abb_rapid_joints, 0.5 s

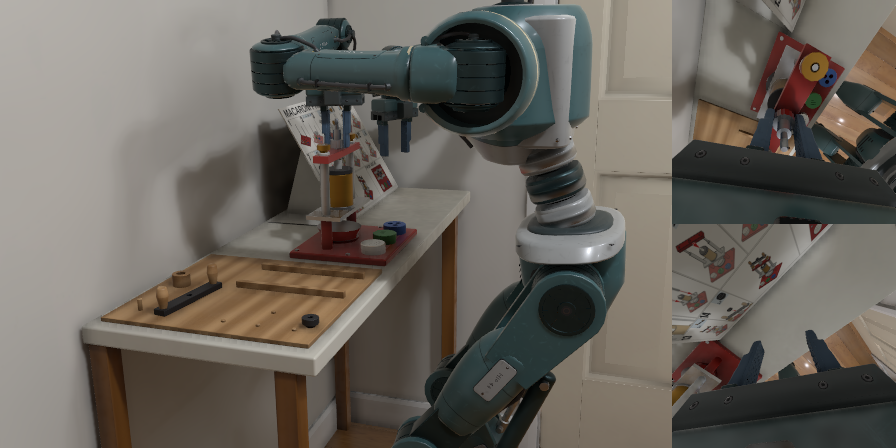R joints 107 85 -110 122 -90 87 -114, 348 -370 152, 0 0 -100, -48 -88 0, 59. L joints 92 3 -82 93 -87 98 -168, 379 -70 217, -1 -1 -100, -98 -21 1, 27. Torso joints 354. Base. Camera -170 1353 455, 35 -90 -26, -93 -36 -3
T_ROB_R: MoveAbsJ [107.2,84.6,-109.9,122.3,-90.3,86.6,-113.9], vmax, fine, tool0;
T_ROB_R: g_MoveTo 59.1;
T_ROB_L: MoveAbsJ [91.8,3.5,-81.8,93.2,-87.4,97.8,-167.8], vmax, fine, tool0;
T_ROB_L: g_MoveTo 27.2;
Set_torso [354.3];
Set_base [0.0,0.0,0.0];

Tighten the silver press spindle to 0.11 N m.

T_ROB_L: MoveAbsJ [92.4,3.6,-82.5,93.6,-87.1,97.0,-126.6], vmax, fine, tool0;
T_ROB_L: g_MoveTo 38.8;
Set_base [0.0,0.2,0.0];
